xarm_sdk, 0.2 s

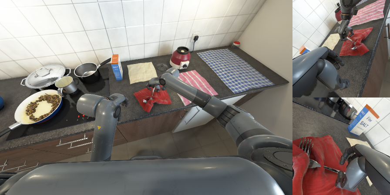R 605 -71 923, -1 0 -100, 55 83 -1, 8, tips 17 29 107, 25 64 108, 6 44 74, -13 40 66. L 392 121 1033, 1 0 -100, -92 38 -1, 40, tips 17 -18 123, 26 -75 125, 6 -75 124, -15 -75 121. Base. Head -2 55. Camera 122 -2 1521, 57 -2 -82, -3 -100 0
right.set_servo_cartesian([605.2, -71.0, 923.0, -179.7, -0.3, 146.6])
right.set_gripper_position(71)
right.move_thumb(17.5, 29.2, 107.0)
right.move_index(25.5, 63.6, 108.2)
right.move_middle(5.6, 43.8, 74.4)
right.move_ring(-13.1, 40.4, 66.2)
left.set_servo_cartesian([392.1, 121.4, 1033.1, -179.7, 0.1, -112.4])
left.set_gripper_position(354)
left.move_thumb(17.1, -18.4, 123.4)
left.move_index(26.1, -74.8, 124.6)
left.move_middle(5.6, -74.9, 124.4)
left.move_ring(-15.1, -75.2, 121.2)
base.move(0.0, 0.0, 0.0)
head.move(-1.9, 55.1)

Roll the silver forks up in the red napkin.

right.set_servo_cartesian([606.3, -72.1, 911.8, -179.7, -0.3, 146.6])
right.set_gripper_position(6)
right.move_thumb(18.5, 36.2, 105.0)
right.move_index(25.5, 56.6, 105.2)
right.move_middle(5.6, 43.8, 72.4)
right.move_ring(-13.1, 40.4, 64.2)
left.set_servo_cartesian([392.2, 121.3, 1033.1, -179.7, 0.1, -112.4])
left.set_gripper_position(353)
left.move_thumb(17.3, -18.5, 123.4)
left.move_index(25.8, -74.4, 124.6)
left.move_middle(5.6, -75.0, 124.4)
left.move_ring(-15.3, -74.8, 121.2)
base.move(-0.1, 0.0, 0.0)
